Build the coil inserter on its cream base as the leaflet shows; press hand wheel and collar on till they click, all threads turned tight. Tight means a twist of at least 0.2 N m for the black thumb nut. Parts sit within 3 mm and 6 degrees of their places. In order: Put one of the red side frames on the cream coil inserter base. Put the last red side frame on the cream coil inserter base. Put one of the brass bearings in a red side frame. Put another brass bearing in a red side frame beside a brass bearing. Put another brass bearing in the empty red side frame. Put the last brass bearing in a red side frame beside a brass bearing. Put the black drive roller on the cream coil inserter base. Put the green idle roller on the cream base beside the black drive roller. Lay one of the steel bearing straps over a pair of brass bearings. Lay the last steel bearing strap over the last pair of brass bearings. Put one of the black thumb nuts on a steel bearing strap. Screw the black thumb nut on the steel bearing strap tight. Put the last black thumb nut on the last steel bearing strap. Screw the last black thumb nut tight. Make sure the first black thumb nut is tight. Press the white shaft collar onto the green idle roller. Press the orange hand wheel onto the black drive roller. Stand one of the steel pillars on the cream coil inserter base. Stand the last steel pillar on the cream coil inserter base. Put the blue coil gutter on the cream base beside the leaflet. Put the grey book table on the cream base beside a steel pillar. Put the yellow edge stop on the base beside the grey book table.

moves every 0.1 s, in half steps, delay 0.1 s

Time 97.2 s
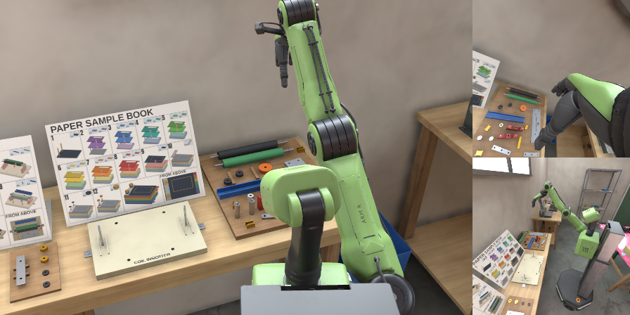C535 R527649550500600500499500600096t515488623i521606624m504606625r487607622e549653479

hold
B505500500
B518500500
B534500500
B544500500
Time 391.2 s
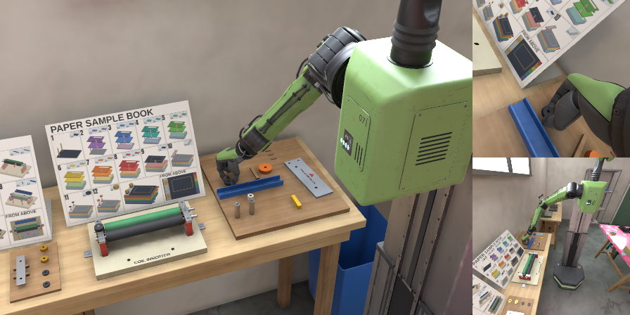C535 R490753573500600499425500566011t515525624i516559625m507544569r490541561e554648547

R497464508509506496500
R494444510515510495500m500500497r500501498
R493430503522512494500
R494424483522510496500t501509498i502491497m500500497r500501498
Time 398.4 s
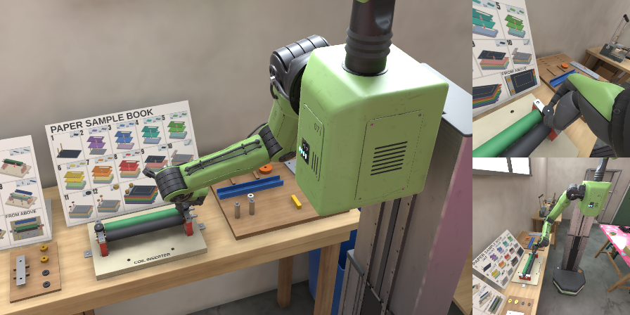C535 R462738524477595521565499576009t514528624i515561626m507544563r490543556e525677514

R486504527497446493500t500499500i500501500
R482506535496422487500t501499500i499503500
R484504532498408483500t502499499i499505500
R491502522499404480500t501500499i499506500
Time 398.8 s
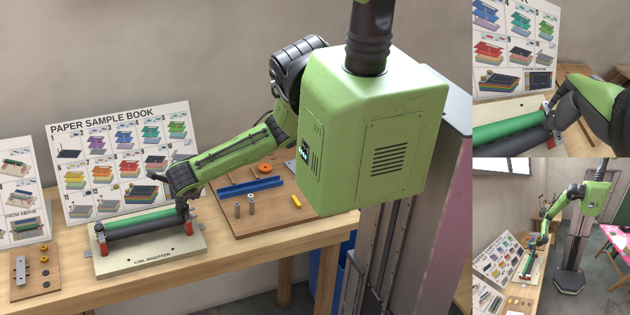C535 R459739528477597508528498596017t514521625i515562626m507545563r490543556e529672521

R499498507503404479500t500493499i500516499m500501503r500498504
R505496496506404480500t498485499i500524499m500499504r500497506
R513496485506404480500t494481499i500520499m499499509r500498507
R517496476506404480500t494483499i500510500r500499506
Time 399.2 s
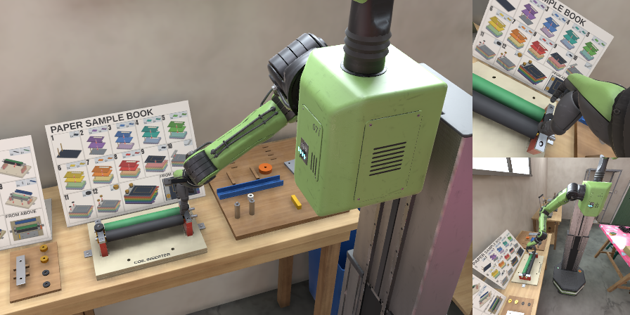C535 R459738528489599499462497592040t518508624i515582625m507544566r490541560e534661533

R519496471507410481500t498496500i500502500m500500506
R520496468506424484500t500506501m500500503r500500502
R520496473502454490500t501509501r500500501
R522498481499486494500r500500501
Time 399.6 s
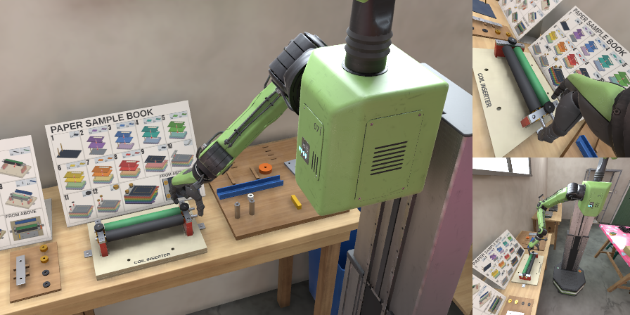C535 R463737523502600501417502556048t514502624i515588625m506543574r490540565e536649541

R526500494500504496500
R530500503500508496500
R530500503500508496500
R529498495500510496500i500496501
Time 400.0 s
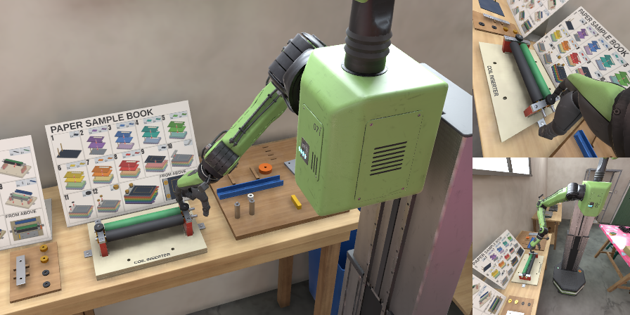C535 R468737521506600500417504556047t515506624i515592625m506543574r490540566e537646542

R524498486498508496500i500493501
R521498479
R511498472497500499500i501490501
R501498469497496499500i502491501
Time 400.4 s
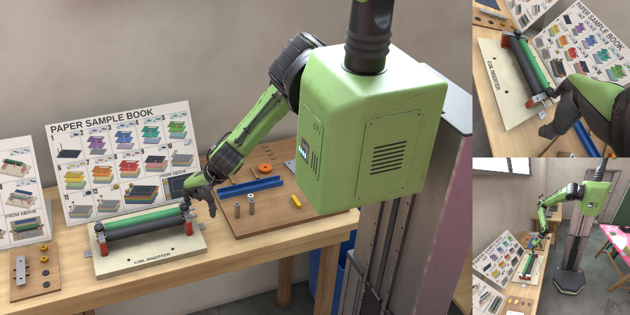C535 R473737520508600500420506560046t515506624i513592625m506543574r490540566e539646542

R489500472496492502500i503494500
R480502481498490501500
R477502493499492503500i500503500
R474500501500494504500i499505500
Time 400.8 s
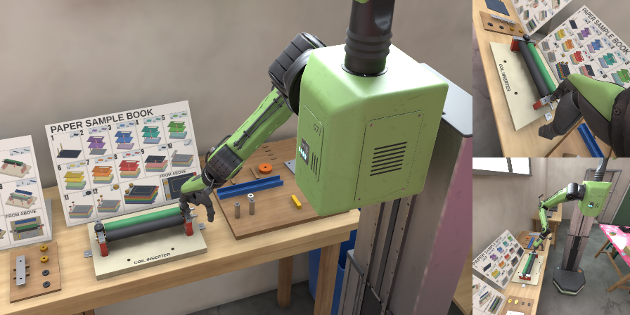C535 R470737515507600499417507555041t515506624i516582625m506543574r490540566e540649540

R479502512502496504500i499506500
R481502520i499508500
R489502528503502501500i498509500
R498502532503504501500i498509499
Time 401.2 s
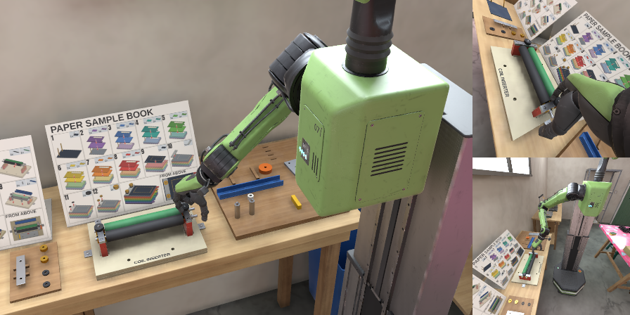C535 R466737516505600499415504553042t515506625i517583626m506543574r490540566e539650540

R513502532504508498500i497507499
R522500523503508496500
R526498508501508497500
R524496495499508498500i499497500
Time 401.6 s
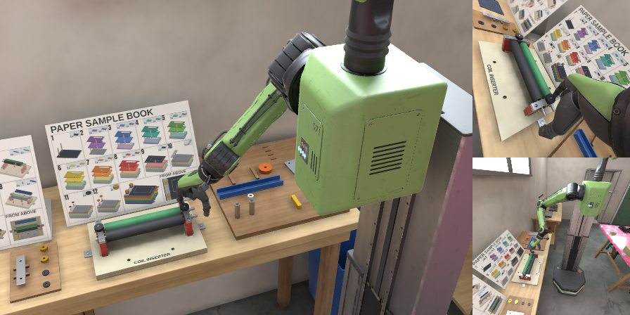C535 R469737522506600501417505556047t515506625i514593625m506543574r490540566e537646542

R522498485498508496500i500496500
R516498479i501495500
R509500473497498499500i502493501
R500498471496494500500i503493501
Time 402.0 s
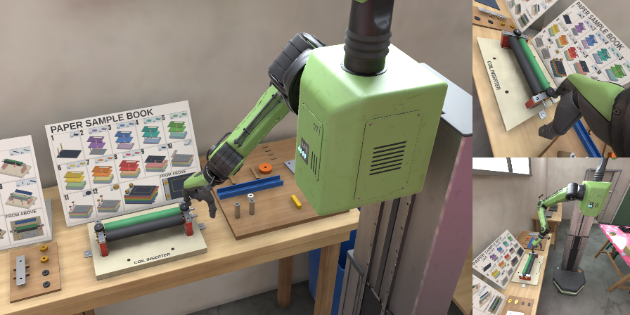C535 R473737519508600500420507560046t515506624i512592624m506543574r490540566e539646542

R489498472496490502500i503494501
R480500476499490503500i504498500
R474502488499490503500
R474504501502492504500i501503500
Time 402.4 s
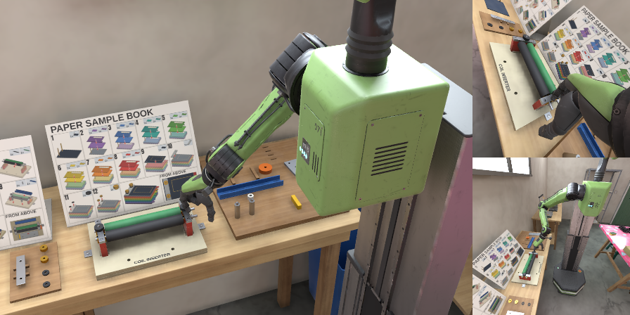C535 R471737515507600499417507555042t515506624i516583625m506543574r490540566e540649540

R477502513502496504500i500504500
R483502519502500504500i499504500
R491500527
R499500529503504501500i498506500
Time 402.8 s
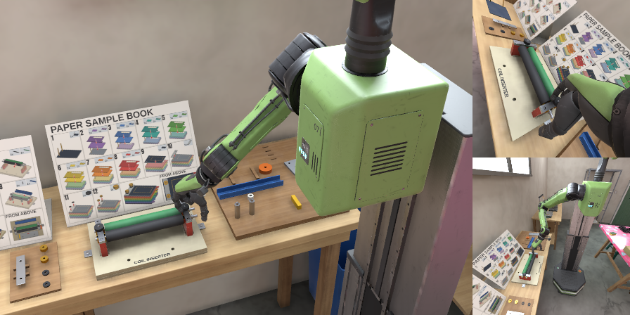C535 R466737517505600499415504553042t515506624i517584625m506543574r490540566e539650540

R512502530504506498500i497506500
R522500523503508496500
R528498511501510497500i497499500
R528498498501510497500i498496500
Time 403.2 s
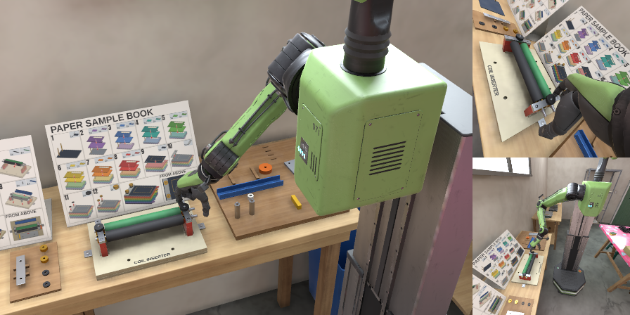C535 R469737522506600501417505556047t515506624i515592625m506543574r490540566e537646542

R522498485498506496500i499495500
R518498478
R509498473497498499500i501495501
R500500473497496499500i503494501
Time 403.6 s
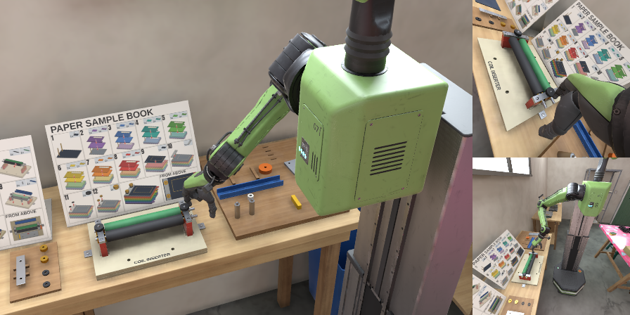C535 R473737519508600499420507560045t515506624i512590625m506543574r490540566e539646542

R490500474498492501500
R481500478499490503500i503499500
R474502488499490503500i503502500
R474504501500492504500i502503500
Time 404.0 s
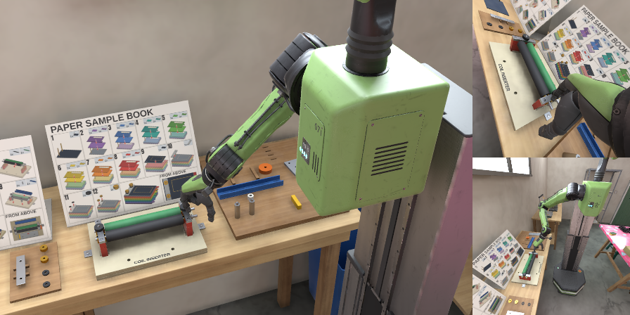C535 R471737515507600499417507556042t515506624i515583626m506543574r490540566e540649540

R477502513i501505500
R483500519502498504500i500504500
R490500525503502501500i499505499
R499500529503504501500i498506499
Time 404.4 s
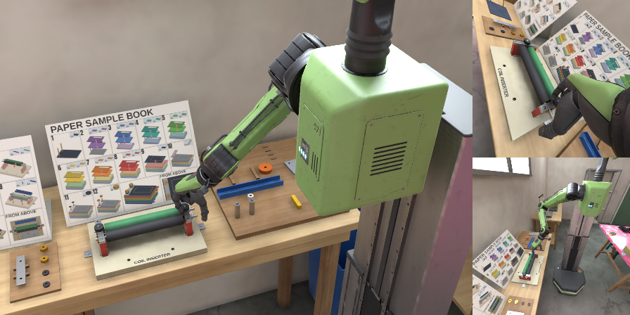C535 R466737517505600499415504553042t515506625i518583626m506543574r490540566e539650540

R509500529504506498500i498506499
R520500524503508496500
R528500511501510497500i497499500
R529498500500510496500i496496501
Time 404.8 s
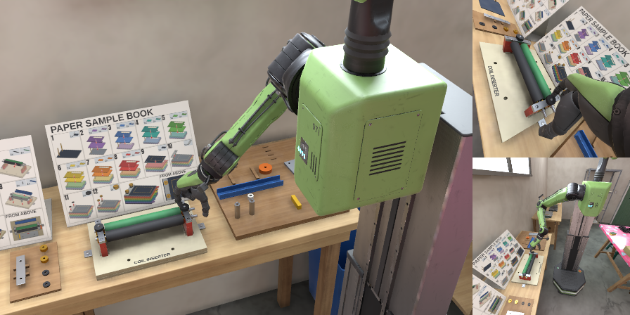C535 R468737521506600501417504556047t515506625i517593625m506543574r490540566e537646542

R526498485498506496500i497494501
R520498477i499492501
R509498473497500499500
R500498473497496499500i502493501
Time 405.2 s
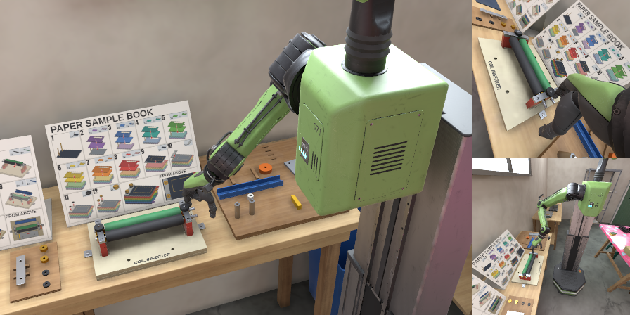C535 R473737519508600499420507559045t515506624i512590625m506543574r490540566e539646542

R490500474498492501500i503495500
R481500478499490503500i503498500
R475502490499490503500
R474502501500492504500i501503500
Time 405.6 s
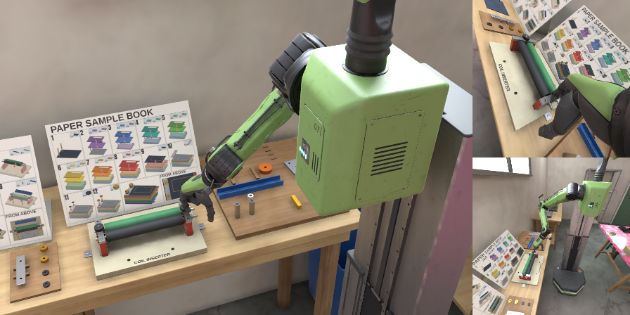C535 R471737515507600499418507556042t515506624i515583625m506543574r490540566e540650540

R477502513i501506500
R483502519502500504500i500506500
R491502527503502501500i499507500
R498500528i498507500
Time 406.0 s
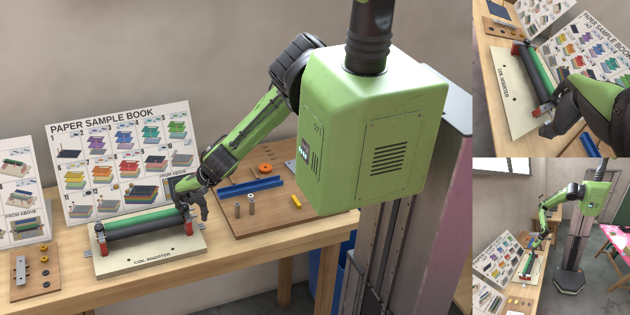C535 R466737516505600499415504553042t515506625i517583626m506543574r490540566e539650540

R503502525502504499500i498507499
Ri497503499
R504500505i497500500
Ri499498500
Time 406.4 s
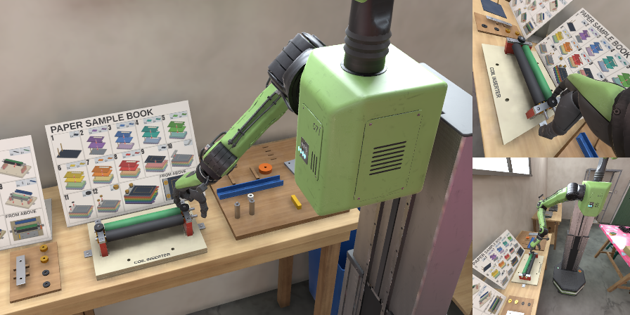C535 R466738520505600500416504554046t515506624i515591625m506543574r490540566e537648541

Ri500496500
hold
R504498503i501495501
R512498507501504497500i501495501
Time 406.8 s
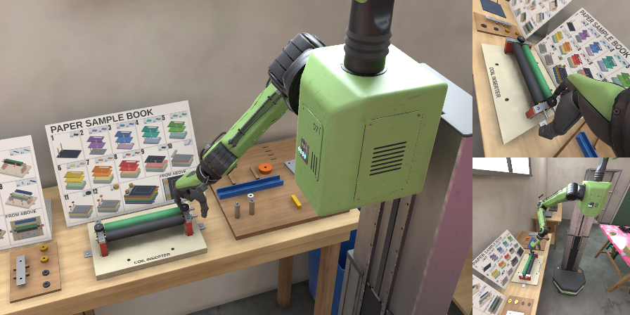C535 R466738520505600500416504555046t515506624i514590625m506543574r490540566e537647541

R520498506501506497500i501494501
R527498500501508497500i500493500
R527498491500508496500i500492500
R524498482498506496500i500490500
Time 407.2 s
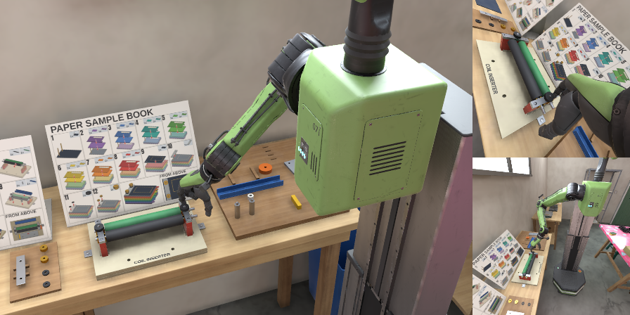C535 R470737521507600500419505558046t515506624i514591625m506543574r490540566e537645542

R516496473496500497500i501491500
R505498469497496499500i502492501
R493500472497492499500
R485502478498492501500i500503500
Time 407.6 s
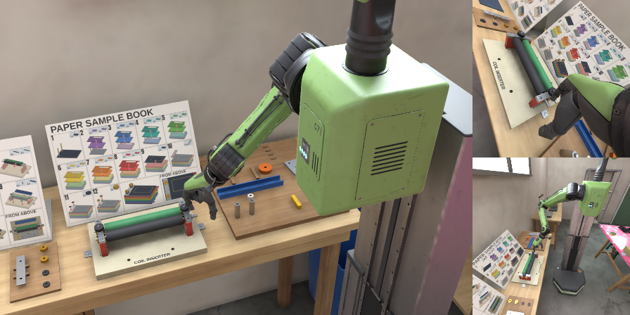C535 R473737517508600499419507558041t515506624i515582625m506543574r490540566e540647541

R481500489499492503500i500505500
R477500498500492504500
R477500507i499505500
R478502515502498504500i499507500
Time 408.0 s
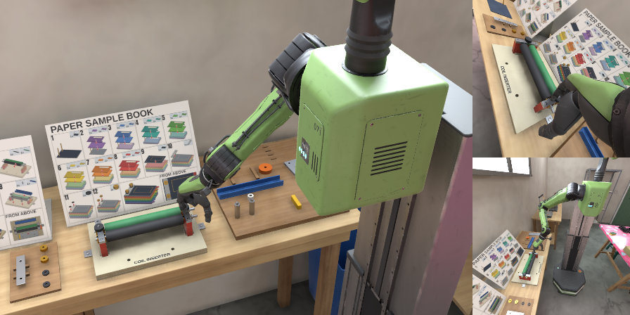C535 R469737515506600499416506553041t515506625i516581626m506543574r490540566e540650540

R485502525i499508499
R492500530503502501500i499509499
R504500531504506498500
R516502528504508498500i497505499
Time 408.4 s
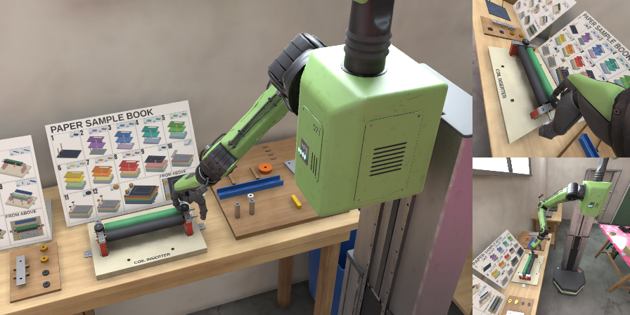C535 R466737518505600500415504553045t515506625i516589625m506543574r490540566e538649541

R524500517501508497500
R527498505501510497500i498498500
R525498492500508496500i499496501
R523498482498506496500i500494501
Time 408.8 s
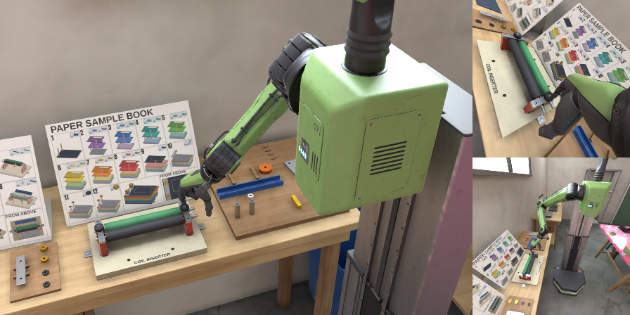C535 R470737521506600500419505558047t515506624i513594624m506543574r490540566e538646542

R515498475496502497500i501494501
R504498471497496499500i502493501
R493498472498492501500i503493501
R483500473496490502500i504495501
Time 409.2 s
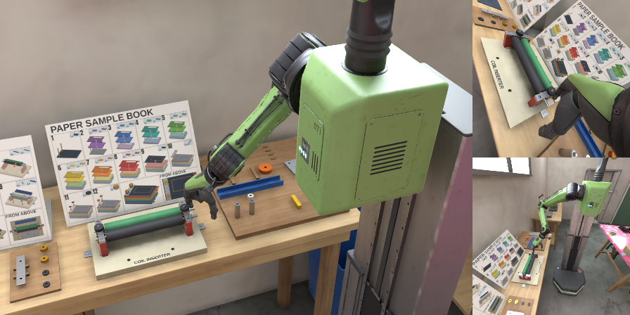C535 R473737517508600499419507559044t515506624i512587625m506543574r490540566e540647541

R476502483499490503500
R474502497499492503500i501501500
R477502507500494504500i500503500
R479500517502496504500i499504499
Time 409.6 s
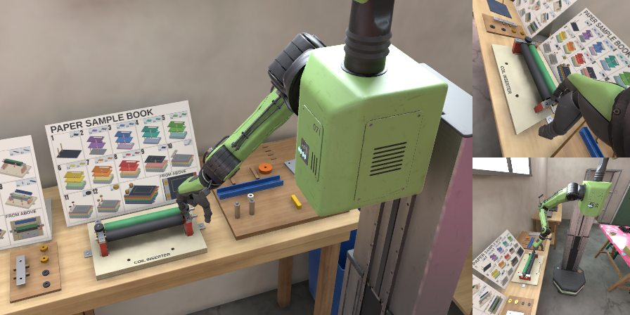C535 R469737515506600499416506554042t515506624i516584626m506543574r490540566e540650539

R487500524504500503500
R493500528503504501500i498506499
R500500527i497506499
Ri497504500
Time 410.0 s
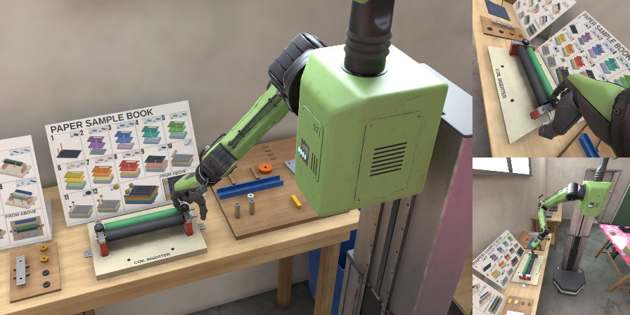C535 R466737517504600499415504553043t515506625i517586625m506543574r490540566e538649541

R504500509
hold
Ri499497500
Ri499496500
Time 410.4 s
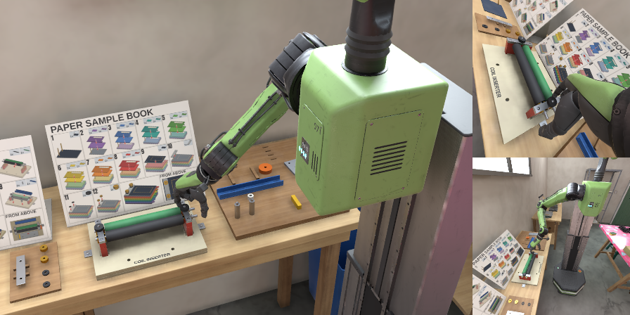C535 R467737520505600500416504554046t515506624i514592625m506543574r490540566e537648541

R498500501t500503500i500499500
R492502506501498502500t500511500i501500500
R482504513500496504500
R475504517498496505500t500510500
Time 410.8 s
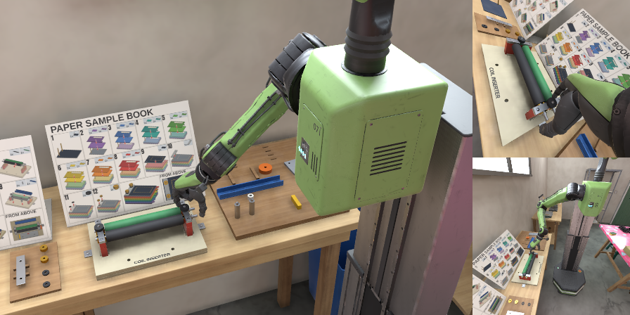C535 R465738521504600500416503554039t515513625i514591625m506543574r490540566e537648541

R475504517500492504500t500509500
R483502510503478501500t501500500i501493501
R493500503504460498500t500498500i500495501
R499500498506436495500t500501500i500488500
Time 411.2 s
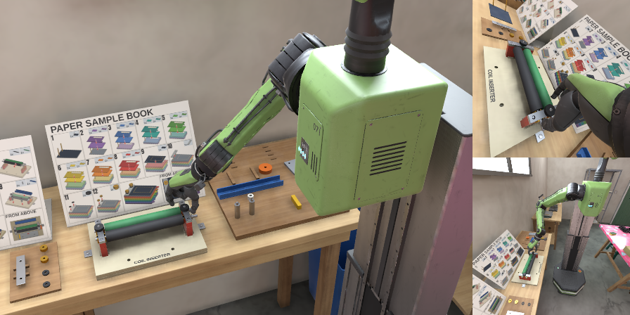C535 R461739524502600501412501547031t515521625i515590625m506543574r490540566e535646542

R501500497511416495500t500502500i500490500
R501500497514406498500t500503500i500490500
R503502496514404502500t500500499i500493500
R505502496517404507500t501508499i501494499m500500499r500500499
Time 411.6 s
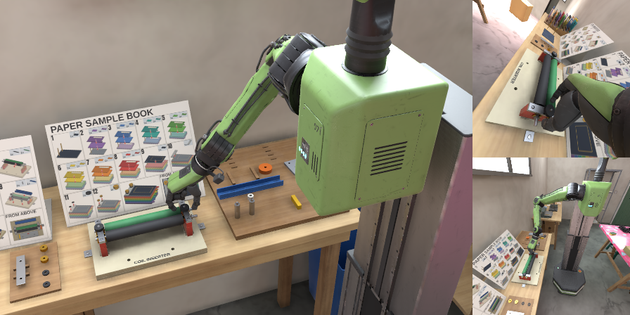C535 R461739524501599511401503486024t515521625i515576626m506543574r490540566e530638546

R507500497518408514500t500502500i500495500m500500501r500499500
R505498497517422516500t500502500i500494499m500501500r500500499
R506498499512440516500t500508498i501488498m500500497r500500498
R504500498508466512500t500499500i499500500m500500501r500500501
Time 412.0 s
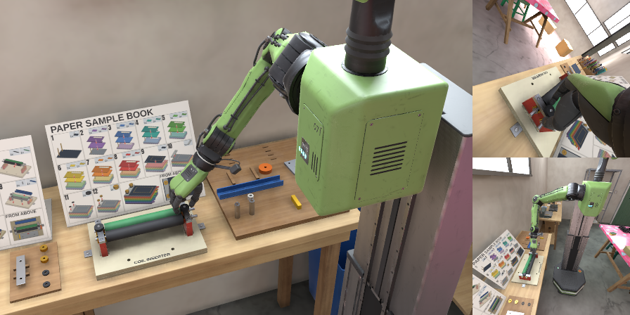C535 R461739524483597518426500432016t515525624i515569625m506544574r490540565e528634548

Ri500504501m500500501
hold
Ri500502500
hold
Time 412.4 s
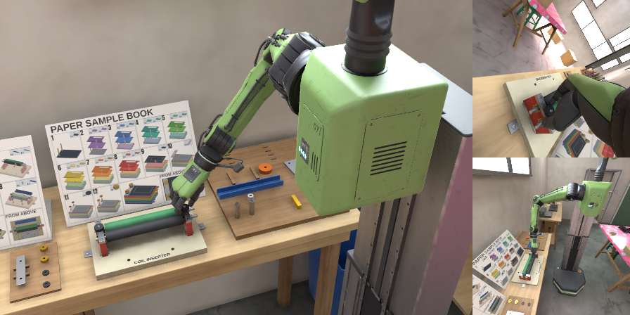C535 R462739523477596518434499425018t515524624i515570625m506544574r490540566e528634548

hold
Rt500503500i500497500
Rt500505500i500496500
Ri500496500
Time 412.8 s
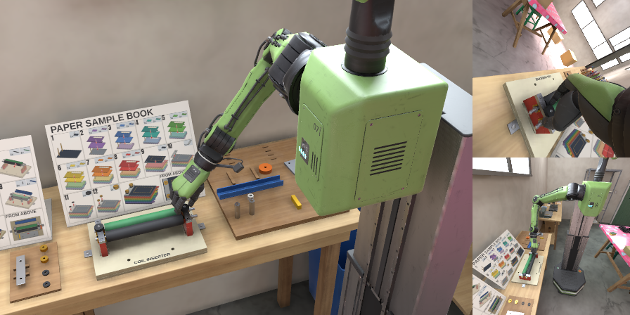C535 R462739523477596518433499425016t515525624i515569625m506544574r490540566e528634548

Rt500504500i500496500
Rt500503500i500496500
Rt500499500i500496500
Ri500495500
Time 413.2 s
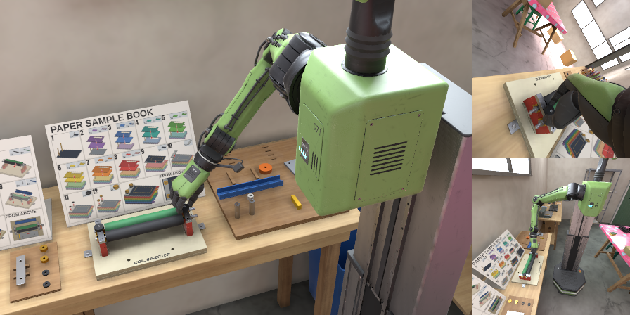C535 R462739523477596518433499425011t515528624i515565626m506544574r490540566e528634548

Rt501514496i502487496m500500499r500500499
Rt503530489i505473488m500500497r500500497
Rt505541480i508462478
R501500502499502498500i508463479m500500497r500500497
R500498500497514495500t504540480i508462478m500500497r500500497
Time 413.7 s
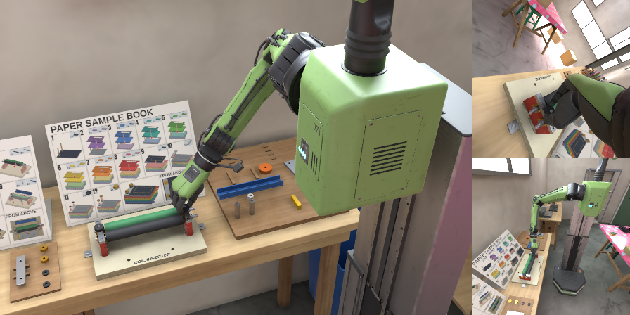C535 R461739523478596518433499426007t516531624i515562625m506544571r490540564e528634548

R497498499492532488500m500500497r500500497
R496500500486558485500m500500497r500500497
R495500503483578484500
R495498503482588486500t507540480m500500497r500501497
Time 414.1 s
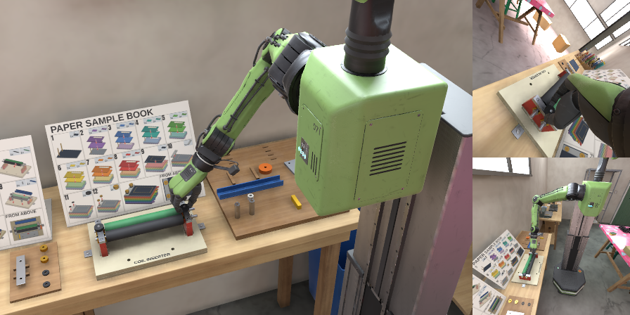C535 R461739523491598516414500448007t513531624i516561625m506544568r490540560e528634548

R497498504485590492500
R497500504488592497500m500500497r500501498
R500498504487592502500
R502498504489592505500t508540480i507463479m500501498r500501499
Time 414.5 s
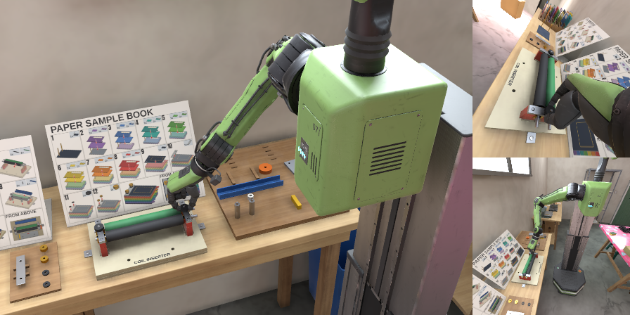C535 R461739523503600506401502510007t513530624i516561625m507544564r490541557e531639546

R504498505490592507500
R504498503491592509500
R505498502492590511500r500501499
R507498501493590512500
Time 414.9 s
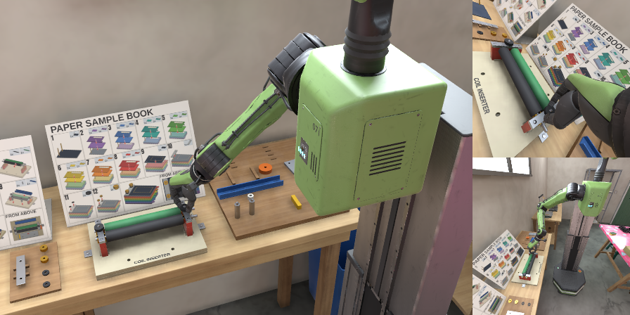C535 R461739524498600497427501569007t514531624i516562625m507545563r490542556e536650540

R506498499493590512500
R506498499494580512500
R505498497498562510500
R505498497500536504500
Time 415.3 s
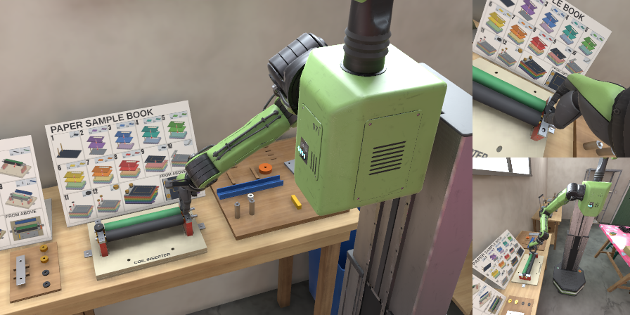C535 R461739524488599497478500598007t515531624i516562625m507545563r490543556e536663531

R504498498501514502500
hold
hold
R504498498500518504500
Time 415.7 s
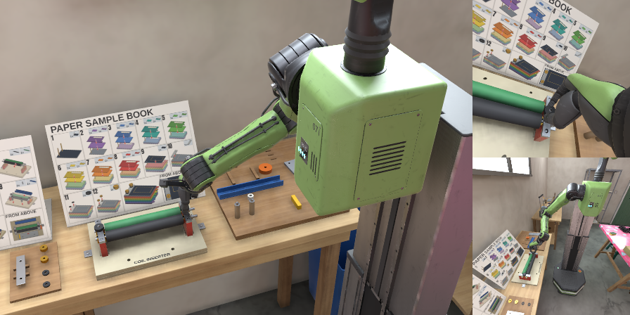C535 R461739524486599498489500599007t515531624i516562625m507545563r490543556e535666528

R505498497499538507500
R505498497500552509500t508540479
R505498496503554510500
R505498496501536506500
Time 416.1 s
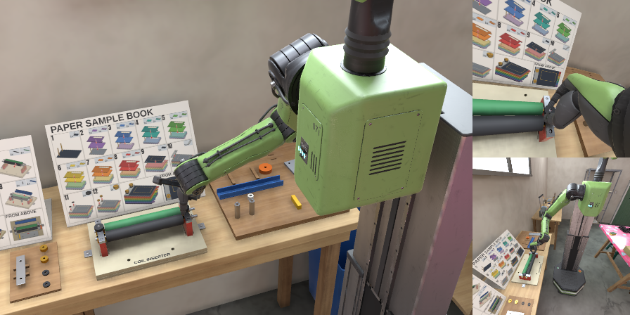C535 R461739524481598503517500599007t515531624i516562625m507545563r490543556e533670524

R504498498501514502500
hold
R504498498500500500500
hold
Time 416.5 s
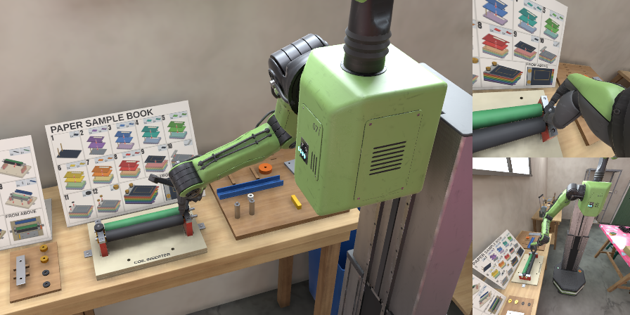C535 R461739524480598506528500596007t516531624i516562625m507545563r490543556e531672521

R502498499501502502500
R503498496502518504500
R503498496503536507500
R503498496505550511500
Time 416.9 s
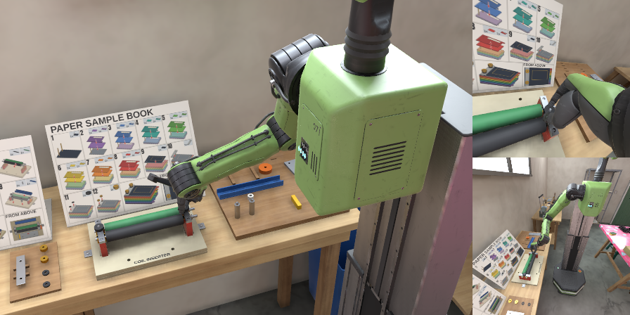C535 R461739524478597508536500593007t517531624i516562625m507545563r490543556e530673520

R502498495508552512500
R502498495505536506500
R503498496
hold
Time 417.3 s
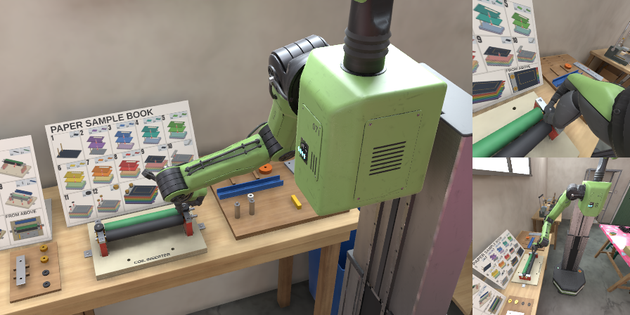C535 R461739524477595519562499578007t516531624i516562625m507545563r490543556e525677514

hold
Rt503522492i503479492
R504496498500496500500t499500500i500499500
R504496500496480497500t500499500i500501500
R504498503495460494500t500498500i500502500
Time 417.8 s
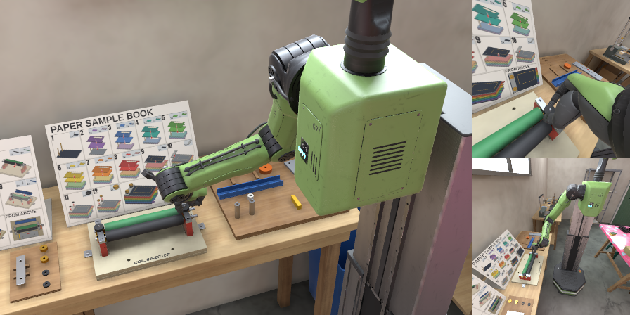C535 R461739524477595519562499579009t516530624i516563625m507545563r490543556e525677514

R500498504494432487500t500497499i500503499
R498498505494412483500t500493500i500506500m500499503r500499502
R497498504496404482500t499494500m500499506r500499505
R496500502500402482500t499497500i499503500m500498507r500499506
